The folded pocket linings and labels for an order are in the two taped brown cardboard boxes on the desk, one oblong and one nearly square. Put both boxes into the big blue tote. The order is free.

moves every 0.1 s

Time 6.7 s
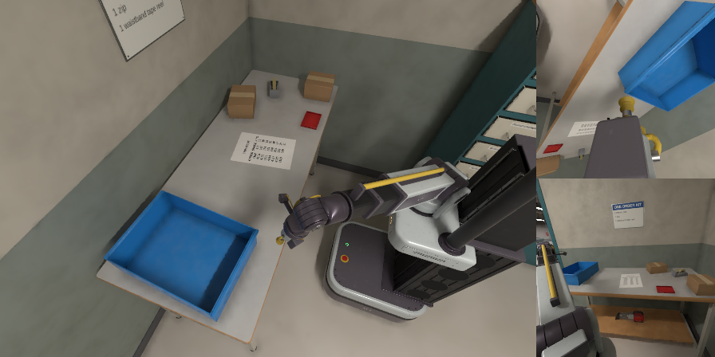C552 R510682329465593507421475443040e548645336

hold
R499500505500501500500
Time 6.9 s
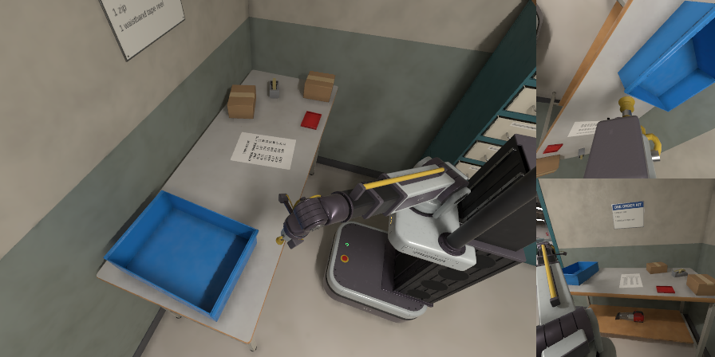C552 R510682329465593507421475444040e548645336

R498500512500502500500
R495501525499504500500
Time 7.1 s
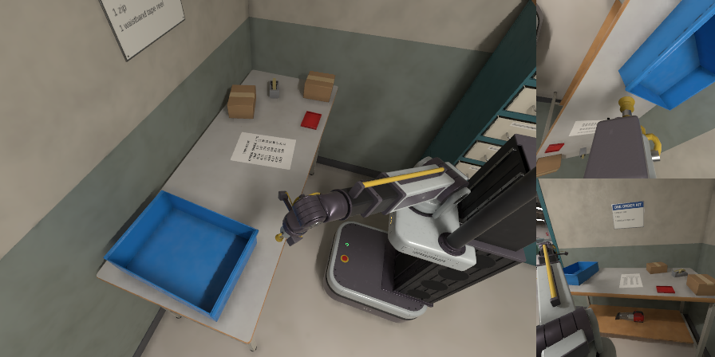C552 R509682332465593508420475445040e547645338

R493502538497506500500
R491502548496508500500
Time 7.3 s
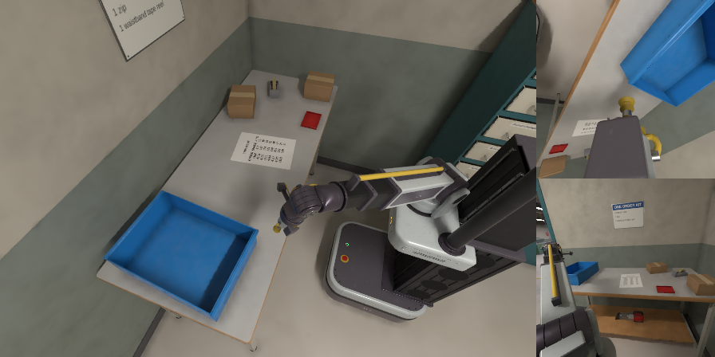C552 R508683342466594507418474450040e546646345

R490502553495509501500
R489502554493509501500
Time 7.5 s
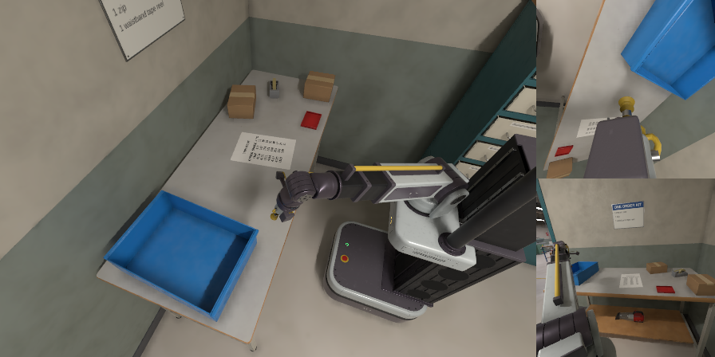C552 R505683353465594505415471457040e545646355

R489502555492509502500
R489502555493509502500
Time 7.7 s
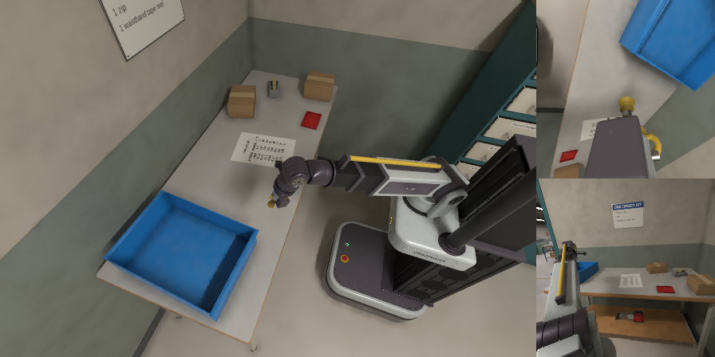C552 R503684365464593502412467464040e543647366

R489502555494509502500
R489502556494509502500
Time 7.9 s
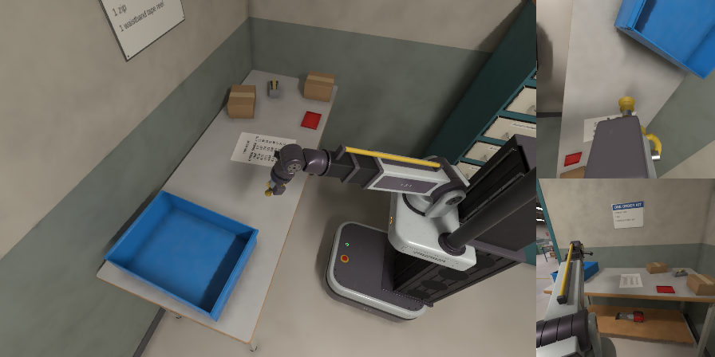C552 R501684376463593500411465472040e542647376

R489502555495509502500
R489502555498509501500
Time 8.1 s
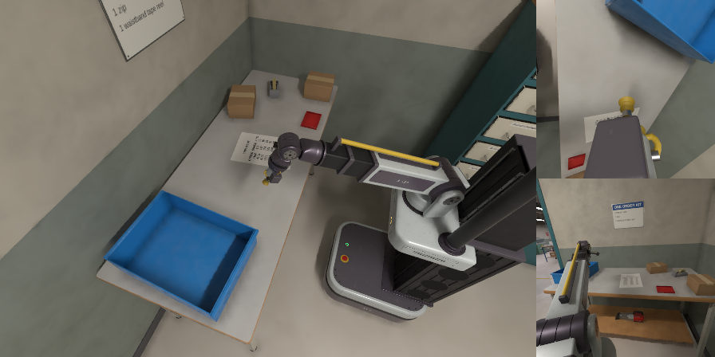C552 R499684385462593499410463477040e541648387

R489502555500509501500
R489502555500510501500
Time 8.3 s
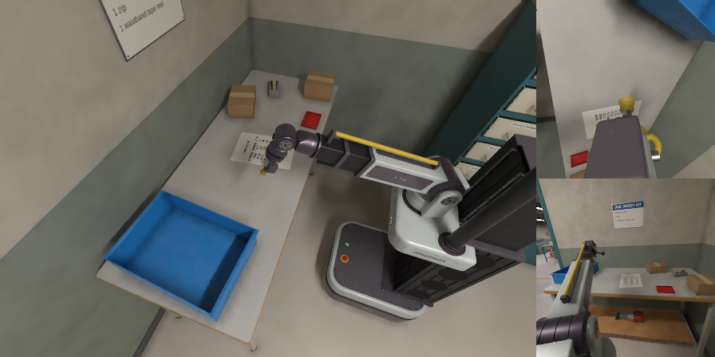C552 R496685400462592501409462485040e538648396

R490502554500510501500
R490502554501509500500
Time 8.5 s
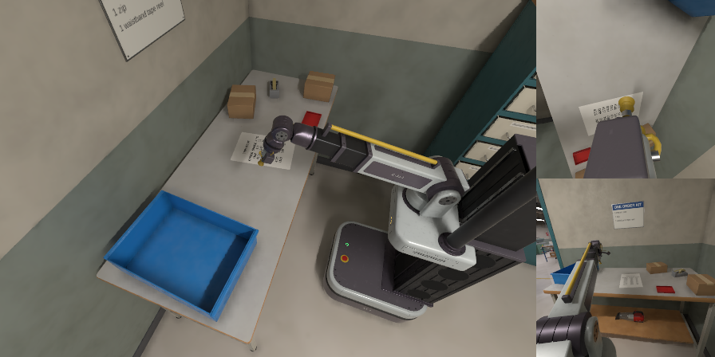C552 R494686412461592504408462492040e536649405

R489502554501509500500
R489502555500509500500
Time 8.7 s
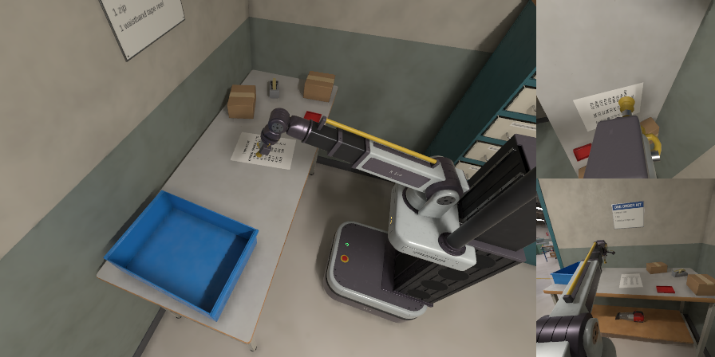C552 R491686424462592507408462498040e534649414

R489502555500509501500
R489502555501509501500
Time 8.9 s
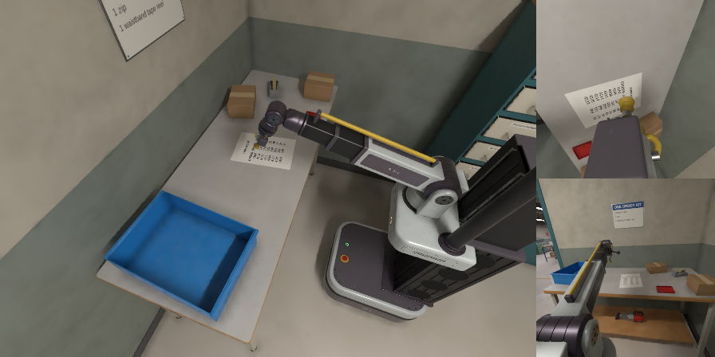C552 R489686435462592509408461504040e531649423

R489502554501508501500
R489502554501508500500
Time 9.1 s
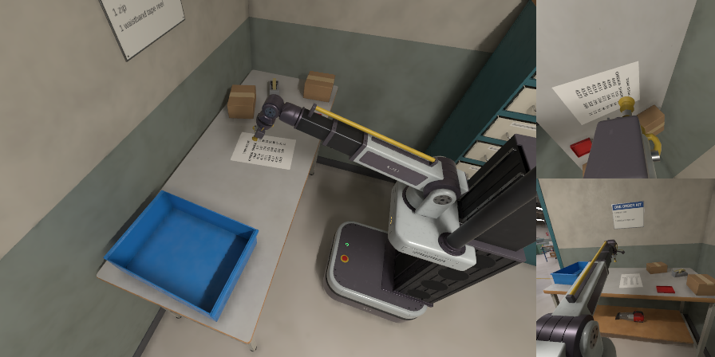C552 R487687444462592511408461508040e529649432

R490502554501508500500
R489503554500507501500
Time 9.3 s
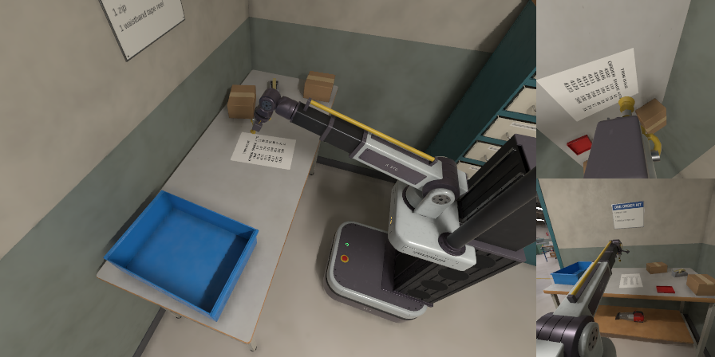C552 R484687459463592514409461514040e526650441

R489502555500507501500
R489502555501507501500
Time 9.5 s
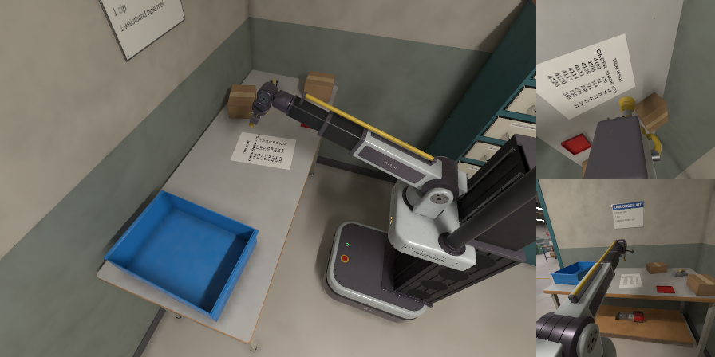C552 R482688471463591516410460519040e523650451

R490502555501507501500
R490502554501507501500
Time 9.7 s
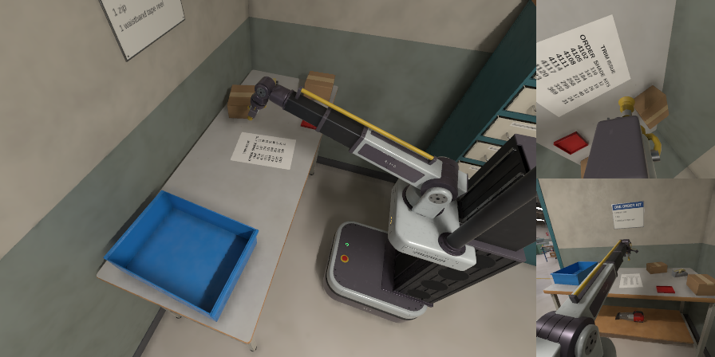C552 R480688482463591518412459523040e520650460

R489502555501506501500
R489503555501506501500
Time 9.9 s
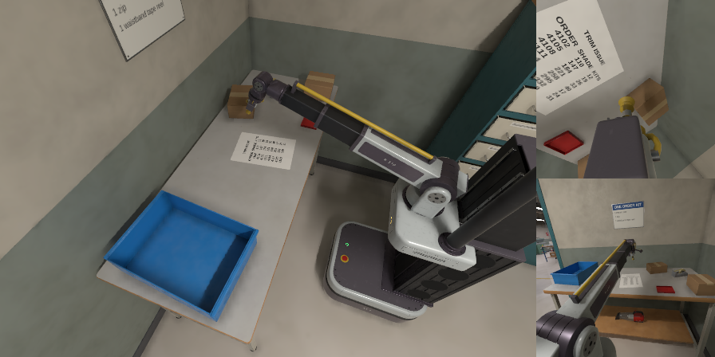C552 R478689494463591520413459527040e517651470

R489503554501506500500
R489504555501506500500
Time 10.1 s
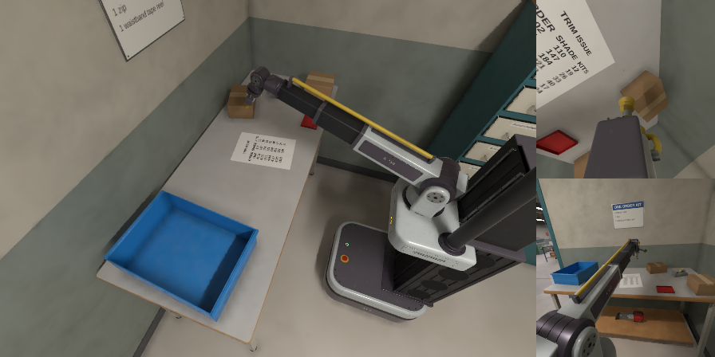C552 R475690506464591522414459530040e514651480

R489505554501505501500
R490507554501505501500
